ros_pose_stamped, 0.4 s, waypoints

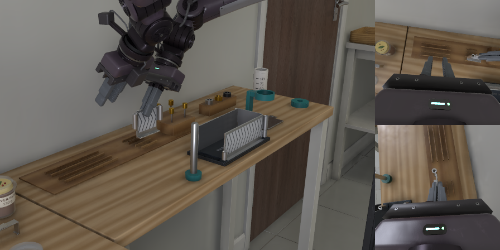R 498 126 95, 4 58 -82, 100 -6 0, 2. L 445 307 184, 57 3 -82, 5 -100 0, 24. Base. Camera -309 1037 503, 56 -75 -34, -80 -60 2
right_pose: {position: {x: 0.4978, y: 0.1258, z: 0.0955}, orientation: {x: -0.693, y: -0.654, z: -0.222, w: 0.207}}
right_gripper: {position: 0.0023}
left_pose: {position: {x: 0.4448, y: 0.3075, z: 0.1836}, orientation: {x: -0.954, y: -0.021, z: -0.300, w: 0.009}}
left_gripper: {position: 0.0243}
base: {forward: 0.0000, left: 0.0000, turn_left: 0.000}

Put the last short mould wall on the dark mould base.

right_pose: {position: {x: 0.4525, y: 0.1180, z: 0.1339}, orientation: {x: -0.816, y: -0.494, z: -0.266, w: 0.143}}
right_gripper: {position: 0.0002}
left_pose: {position: {x: 0.4440, y: 0.3071, z: 0.1837}, orientation: {x: -0.954, y: -0.021, z: -0.300, w: 0.009}}
base: {forward: -0.0001, left: 0.0000, turn_left: 0.000}
